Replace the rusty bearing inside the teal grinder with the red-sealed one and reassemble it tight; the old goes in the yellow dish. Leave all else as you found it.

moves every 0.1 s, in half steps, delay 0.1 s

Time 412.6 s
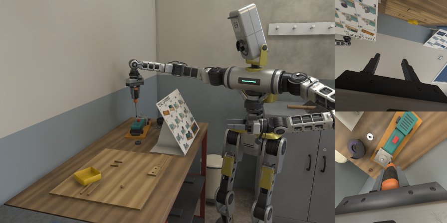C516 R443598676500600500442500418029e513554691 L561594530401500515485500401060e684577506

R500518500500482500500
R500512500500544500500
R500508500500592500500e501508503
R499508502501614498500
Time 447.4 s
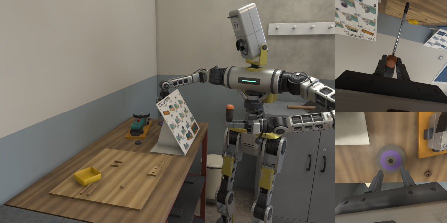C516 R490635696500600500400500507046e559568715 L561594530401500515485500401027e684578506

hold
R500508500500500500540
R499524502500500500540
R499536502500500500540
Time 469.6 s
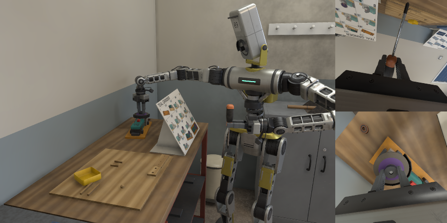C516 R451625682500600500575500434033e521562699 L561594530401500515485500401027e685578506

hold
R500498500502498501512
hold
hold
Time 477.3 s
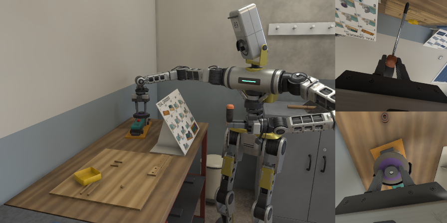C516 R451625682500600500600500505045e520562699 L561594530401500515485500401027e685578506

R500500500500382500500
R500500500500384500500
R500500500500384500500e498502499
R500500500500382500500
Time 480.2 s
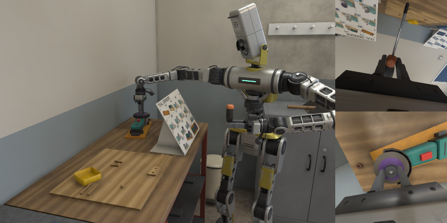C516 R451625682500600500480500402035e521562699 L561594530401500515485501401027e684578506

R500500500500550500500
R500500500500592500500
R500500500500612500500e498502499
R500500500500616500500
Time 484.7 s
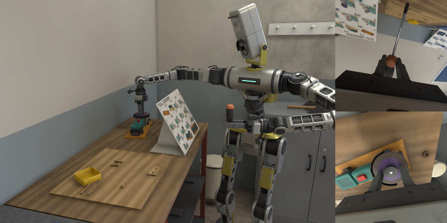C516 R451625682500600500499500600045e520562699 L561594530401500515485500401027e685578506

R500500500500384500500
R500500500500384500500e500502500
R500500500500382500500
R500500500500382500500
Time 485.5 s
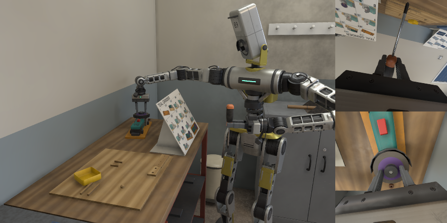C516 R451625682500600500400500493045e521561699 L561594530401500515485500401027e685578506

R500500500500384500500e503504499
R500500500500384500500
R500500500500382500500
R500502500500390500500
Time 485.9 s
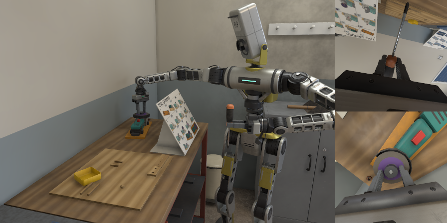C516 R451626682500600500451500413045e521561699 L561594530401500515485501401027e684578507

R500500500500432500500e500504500
R500500500500476500500
hold
hold
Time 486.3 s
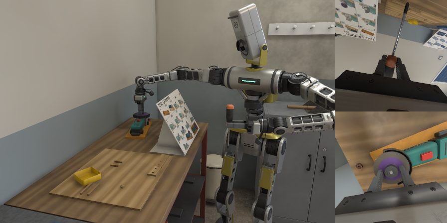C516 R451626682500600500480500402045e521562699 L561594530401500515485501401027e685578506

R500500500500500500460
R500500500500500500460
R500500500500500500467
hold
R500500500500508500500
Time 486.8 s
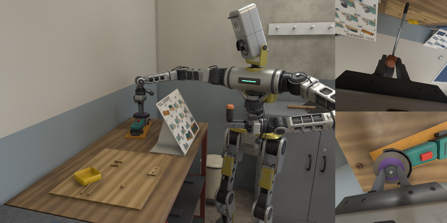C516 R451626682500600500480500402033e521562699 L561594530401500515485500401027e685578506

R500500500500550500500
R500500500502594501500
R500500500502614501500e500502500
R500500500500618500500
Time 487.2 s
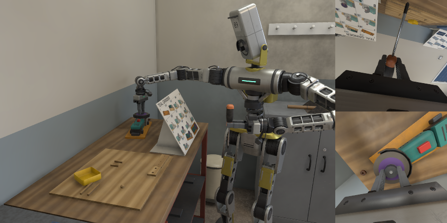C516 R451626682500600500438500422033e521562699 L561594530401500515485500401027e685578506

R500500500500620500500
R500500500500620500500e498502499
R500500500500618500500
R500500500500618500500
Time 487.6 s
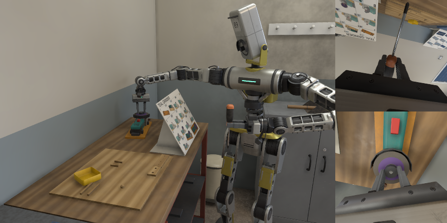C516 R451626682500600500400500499033e521562699 L561594530401500515485500401027e685578506

R500500500500620500500e498502499
R500500500500620500500
R500500500500620500500
R500500500500620500500e498502499
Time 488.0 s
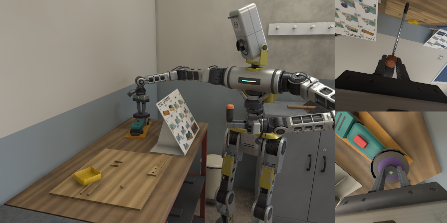C516 R451626682500600500428500569033e521562699 L561594530401500515485500401027e685578506

R498500499500620500500
R500500500500618500500
R500500500500618500500e498502499
R500500500500620500500
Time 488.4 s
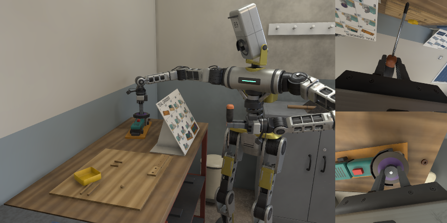C516 R451626682500600500519500598033e521562699 L561594530401500515485501401027e685578506

R500500500500620500500
R500500500500614500500e498502499
R500500500500592500500
R499500502500566500500
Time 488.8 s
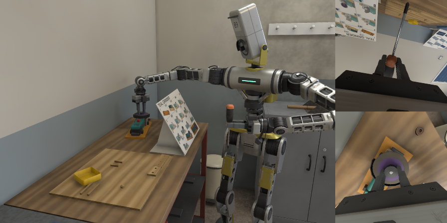C516 R451626682500600500586500551033e521562699 L561594530401500515485501401027e685578506

R499500502500554500500
R500500500500552500500
R500500500500552500500
R500500500500548500500
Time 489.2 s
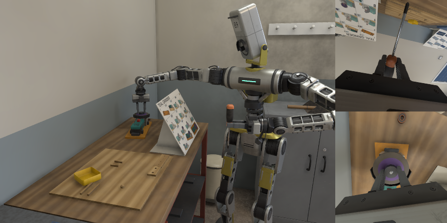C516 R451626682500600500599500512033e520561699 L561594530401500515485500401027e685578506

R500500500500532500500e498504499
hold
hold
hold
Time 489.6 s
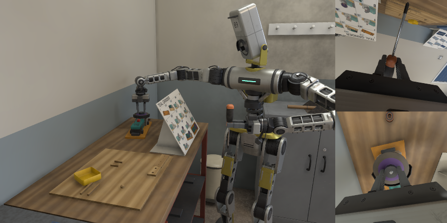C516 R451626682500600500600500494033e520562699 L561594530401500515485500401027e685578506

R500500500500516500500
R500500500500532500500
R500500500500538500500
R499500502500536500500
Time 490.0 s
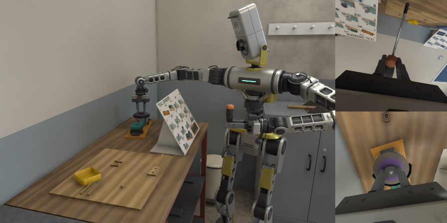C516 R451626682500600500598500481033e520562698 L561594530401500515485500401027e685578506

R499500502500524500500
hold
hold
R500500500500506500517
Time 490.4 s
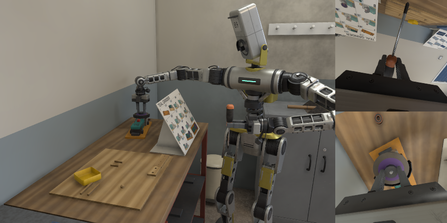C516 R451626682500600500595500470034e520561698 L561594530401500515485501401027e685578506

hold
hold
hold
R500496500
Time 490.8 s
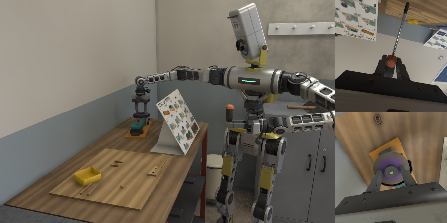C516 R451626682500600500595500468051e520561699 L561594530401500515485500401027e685578506

R500476500
R501460503500496500500e505506503
R505462515500472500500
R507476529500444500500
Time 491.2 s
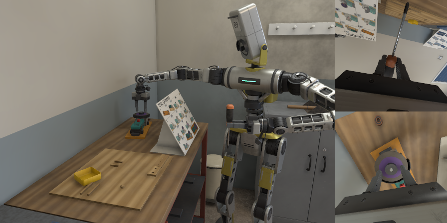C516 R451620683500600500596500471051e522562699 L561594530401500515485501401027e685579506

R511490538500422500500
R512498544500410500500
R513502547500404500500e518504512
R511504548500404500500e517506511
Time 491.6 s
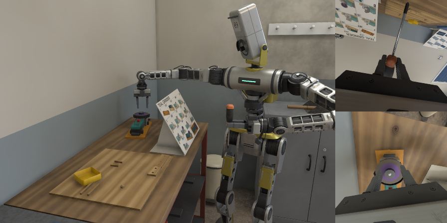C516 R453618691500600500595500530051e525562702 L561594530401500515485500401027e685578506

R513504547500404500500e515506510
R513502547502404501500e517504511
R512502544500404500500e513498509
R512504544500404500500e512500508 Le498492496
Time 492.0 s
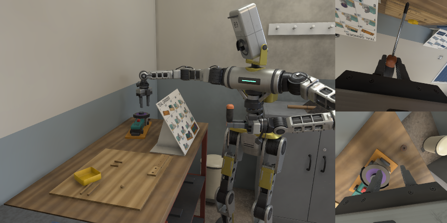C516 R456619701500600500552500585051e528562704 L561594530401500515485501401027e685579506

R510510540500404500500e508502505
R509514537500404500500e507500504
R508518532500404500500e505500503
R509520527500404500500e508504503
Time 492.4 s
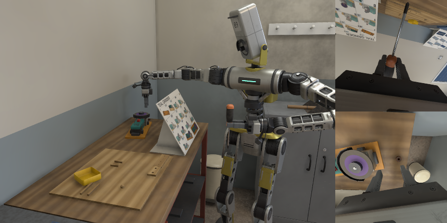C516 R458621710500600500484500599051e530563705 L561594530401500515485500401027e684577506

R506524523500404500500e502506501
R504528519500406500500e503508499
R505534515500404500500
R502536511500406500500
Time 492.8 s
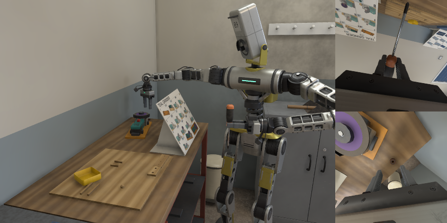C516 R459627714500600500423500564051e530564705 L561594530401500515485501401027e684577506

R502536508500412500500
R502534504500424500500e497512498
R502520501500454500500
hold
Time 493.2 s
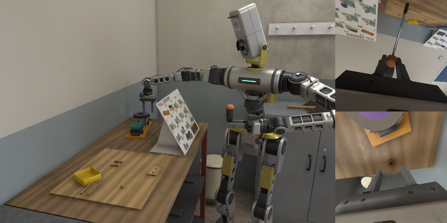C516 R460634716500600500401500514051e530565705 L561594530401500515485501401027e684577506

R499500502500498500500
hold
R500500500
R501502498500500500492
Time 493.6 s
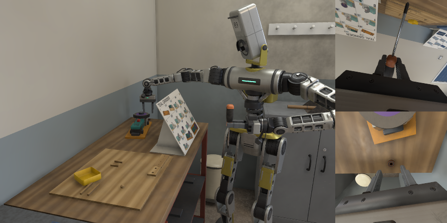C516 R460635716500600500400500506051e529566704 L561594530401500515485500401027e684578506

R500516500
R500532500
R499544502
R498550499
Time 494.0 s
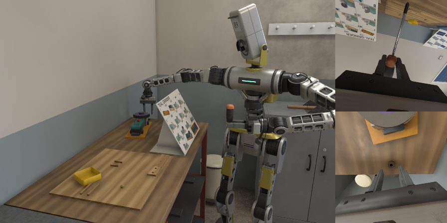C516 R460639716501600500400501506043e528567704 L561594530401500515485500401027e684578506

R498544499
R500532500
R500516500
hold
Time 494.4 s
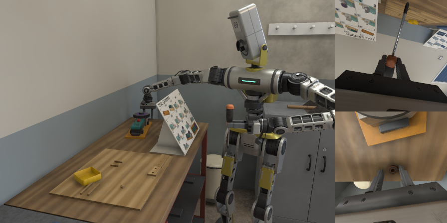C516 R460647716500600500400500506043e526569702 L561594530401500515485500401027e684578506

hold
R502482501
R502462501e515494510
R502448501
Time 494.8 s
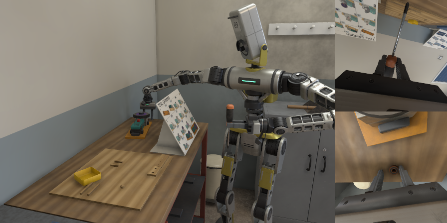C516 R459646716500600500400500506043e526568702 L561594530401500515485500401027e684578506

R500444500499500502500
R500452500
R500464500
R500482500
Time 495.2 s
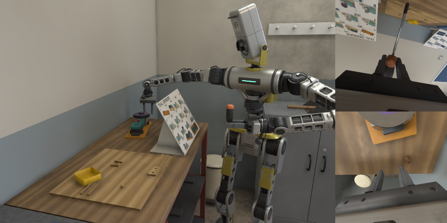C516 R460634716499600500400499506043e530565705 L561594530401500515485500401027e684577506

hold
hold
R500500500
hold
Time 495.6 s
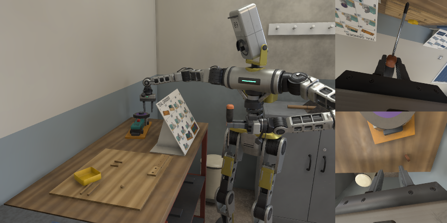C516 R460633716500600500400500506043e530565705 L561594530401500515485501401027e684577506

R498500499499506502500
R491506499489534510500
R482510498478562519500e521524509
R479510498471576522500e528530511
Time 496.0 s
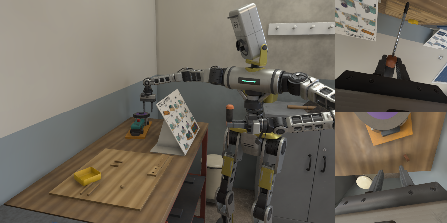C516 R458634716494600495403496523043e532567706 L561594530401500515485501401027e684577506

R478510497470578523500e534532513
R477510499472578525500
R476510501472578525500
R476510503470578523500
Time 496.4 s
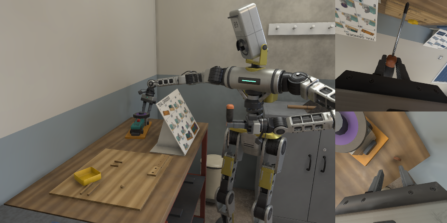C516 R454636715474595484428491569043e538572708 L561594530401500515485500401027e684577506

R477512502471572522500e536530507
R475526498484546513500e509528497
R472538496
R473540494
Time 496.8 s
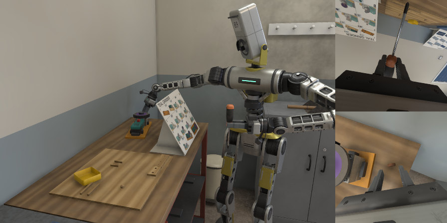C516 R448640715452587486471499596043e542579708 L562594530401500515485501401027e684577506

R482532495
R491518499
hold
R500500500
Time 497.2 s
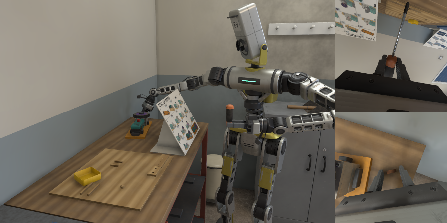C516 R444646715452587486471499596043e539580706 L561594530401500515485500401027e684577506

hold
hold
Re504522493
Re506540487
Re505542484
